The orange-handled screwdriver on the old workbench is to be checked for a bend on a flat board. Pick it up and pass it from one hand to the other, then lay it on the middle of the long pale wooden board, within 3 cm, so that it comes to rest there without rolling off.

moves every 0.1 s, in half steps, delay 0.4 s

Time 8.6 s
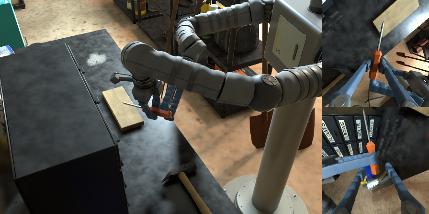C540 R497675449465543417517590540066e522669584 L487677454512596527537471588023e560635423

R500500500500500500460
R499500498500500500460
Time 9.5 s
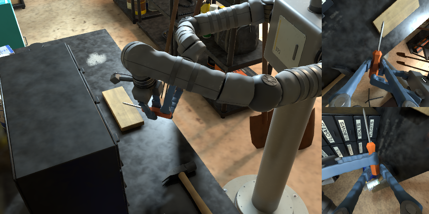C540 R497675448465543417517590540024e522669583 L487677454511596527537471588023e560635423

hold
L500500500500500500540
L500500500500500500540
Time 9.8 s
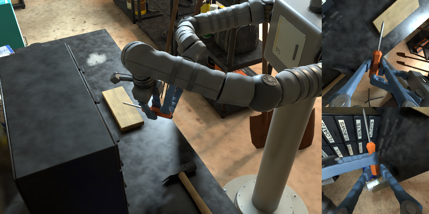C540 R496675448465543417517590540024e522668583 L487677454511596527537471588023e560635423

L500500500500500500540
L500498500502500499540
L500498500502500499540
L500500500502500499522
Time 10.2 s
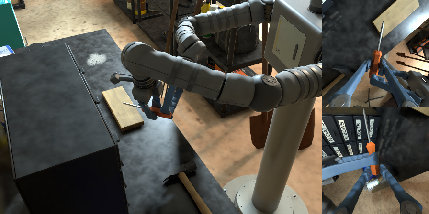C540 R497675448465543417517590540024e522668583 L487677454511596527537471588023e560635423

hold
hold
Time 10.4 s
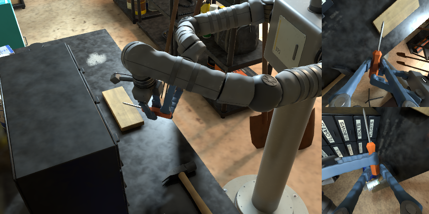C540 R497675448465543417517590540024e522669583 L487677454511596527537471588032e560635423

L499494498
L498482494
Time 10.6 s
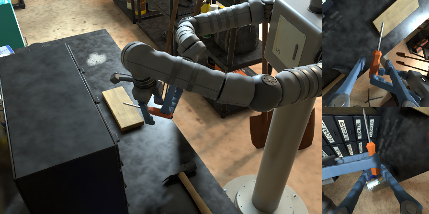C540 R497675448465543417517590539024e522669583 L487677454511596527537470588063e560635423

L498458486
L497428476
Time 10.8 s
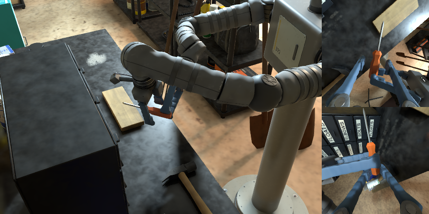C540 R497675448465543417517590539024e522669583 L487677454511595528537470588066e560635423

R499500502 L499402463
R493500506502500499500 L503386449
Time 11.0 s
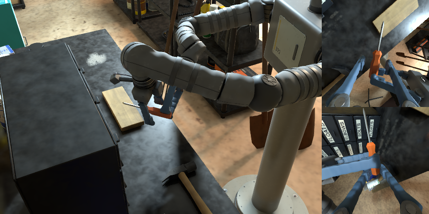C540 R497675448465543417517590539024e522669583 L487677454511595528537470588066e560635423

R486500515503504497500 L516388435
R473500523507508494500 L531398422
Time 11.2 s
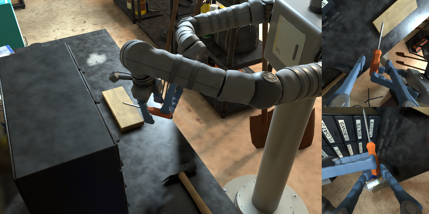C540 R497675448465543417517590539024e522669583 L487674453512595528537470588066e560633423

R460502535510512491500 L541422421
R445504548513516488500e494476516 L544450430
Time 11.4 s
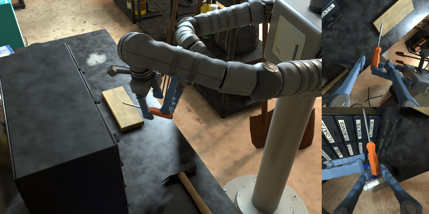C540 R496675449465543417517590539024e522669583 L487666450512595528537470588066e559628426

R432510560516520485500 L537476449
R421514570521526481500 L524490470
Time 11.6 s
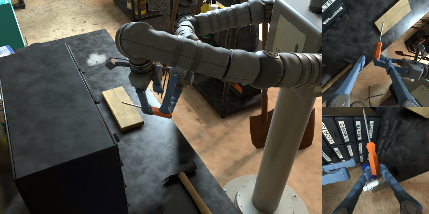C540 R495675450464544418518590540024e522668584 L488657444512595528537470588066e560621429

R413520578525530478500 L514498485
R410528581528534475500
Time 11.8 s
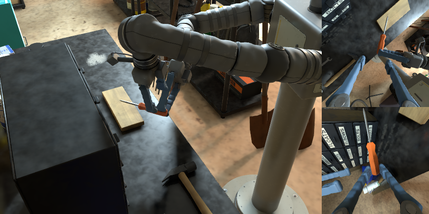C540 R492675452463547420522588542024e522667585 L491651438511595528537470588066e562616429

R415534578527536473500
R423540571529536472500 L500500500
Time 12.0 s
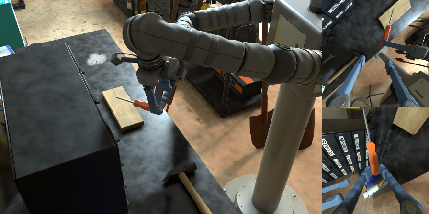C540 R487676457461552424528585544024e521665586 L494649434511595528537470588066e565614425

R433546564529536472500
R440550558530536474500
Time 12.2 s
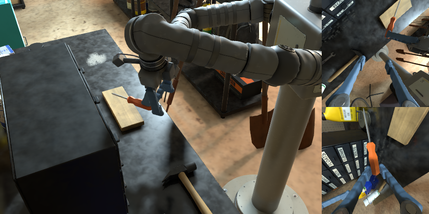C540 R480678463458560431537580547024e521661588 L495649433511595528537470588066e566614423

R450558550530536474500
R459564544530536474500
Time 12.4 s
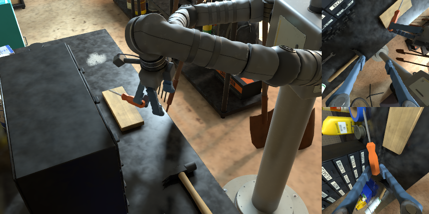C540 R473681470457568440548573549024e520657588 L495649433511595528537470588066e566614422

R469568534528536475500
R479570527528534475500
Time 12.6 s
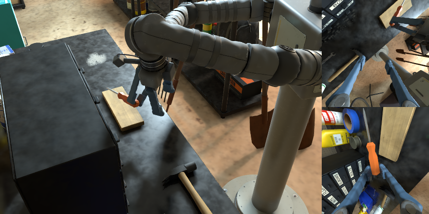C540 R468685475457575450558565549024e520654586 L495649433512595528537470588066e566614422

R487566519523530479500
R493552512518522484500
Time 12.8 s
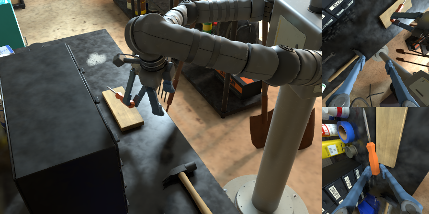C540 R463689479459582460567557548024e520651582 L495649433512595528537470588066e566614423

R498534507512514490500
R501520502
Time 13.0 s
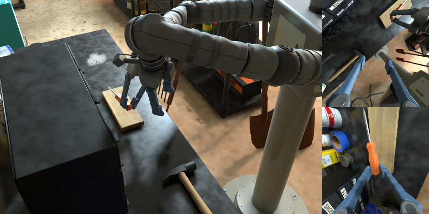C540 R461695481462588471575548545024e520649577 L495649433512595528537470588066e566614423

R500510500
hold
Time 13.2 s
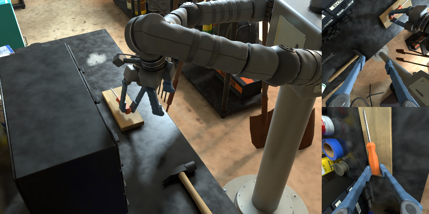C540 R460700483465592480582540541024e521648571 L495649433512595528537470588066e566614423

hold
hold
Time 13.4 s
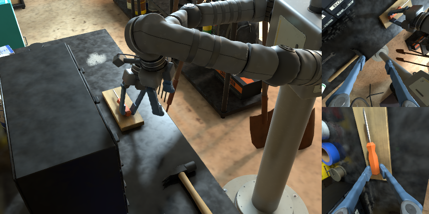C540 R460703483467593484584536539024e521648567 L495649433512595528537470588066e566614423

R500500500500500500512
hold
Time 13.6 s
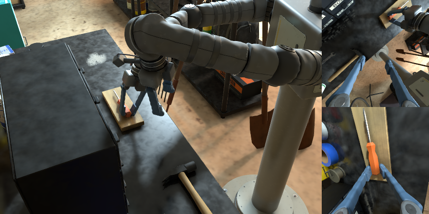C540 R460704483468593485585536539024e522648566 L495649433512595528537470588066e566614423

hold
hold
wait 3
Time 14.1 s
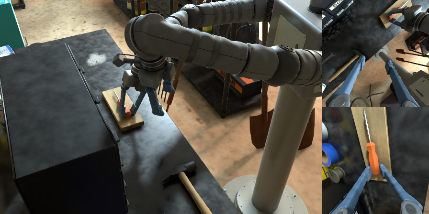C540 R460704483467593485585536539024e522648566 L495649433512595528537470588066e566614423

R504498501
R507486504
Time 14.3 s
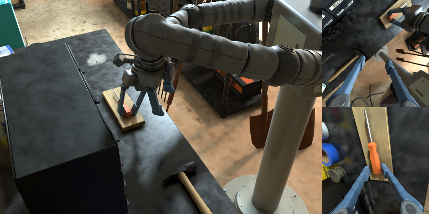C540 R460703483467593485585536539036e522648566 L495649433512595528537470588066e566614423

R513466509
R519440513500500500522
R523416520e497456530
R525398528500500500540e496446537
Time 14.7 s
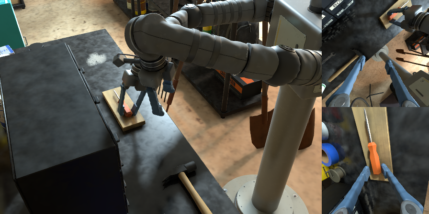C540 R460703483468593485585536539036e522648566 L495649433512595528537470588066e566614423

R515396542500500500540
R504406547500500500539
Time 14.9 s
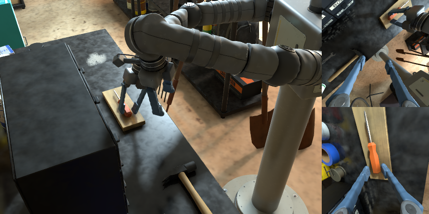C540 R461700484467593485585536539036e521647567 L495649433512595528537470588066e566614423

R494436542
R492464529
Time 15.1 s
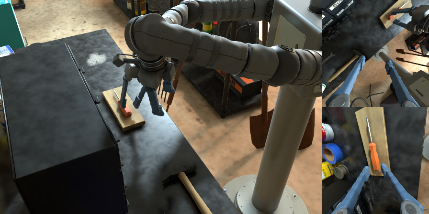C540 R463694485467593485585536539036e521643569 L495649433512595528537470588066e566614423

R494484516
hold
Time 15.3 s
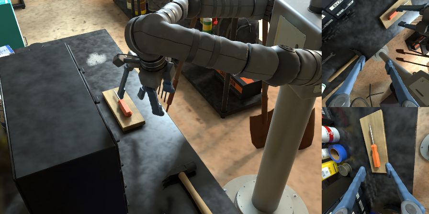C540 R464685489467593485585536539078e521639573 L495649433512595528537470588066e566614423

hold
R498500501
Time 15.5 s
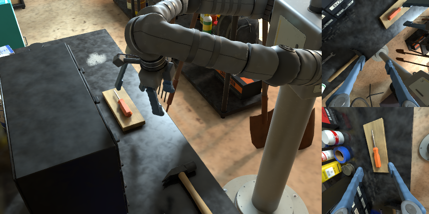C540 R464680492467593484585537539080e521635576 L495649433512595528537470588066e566614423

hold
hold
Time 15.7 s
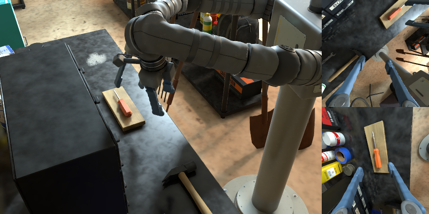C540 R463679493467593485585536539080e521634577 L495649433512595528537470588066e566614423

hold
hold
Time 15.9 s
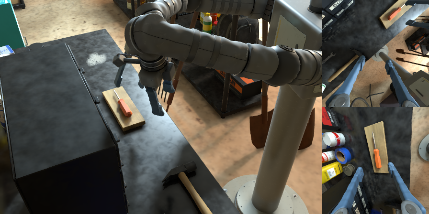C540 R463679494467593485585536539080e521634577 L495649433512595528537470588066e566614423

hold
hold
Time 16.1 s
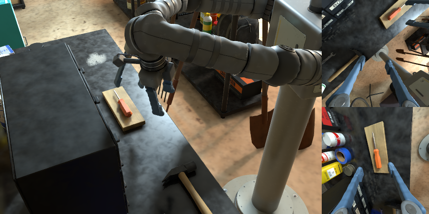C540 R463679494467593485585536539080e521634577 L495649433512595528537470588066e566614423

hold
hold
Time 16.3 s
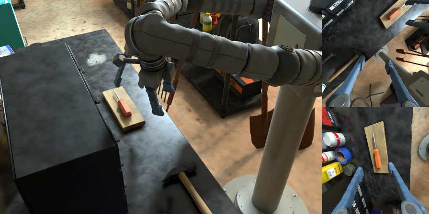C540 R463679494467593485585536539080e521634577 L495649433512595528537470588066e566614423

hold
hold
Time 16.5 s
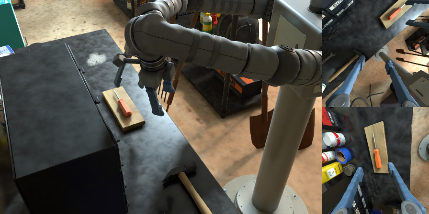C540 R463679494467593485585536539080e521634577 L495649433512595528537470588066e566614423

done
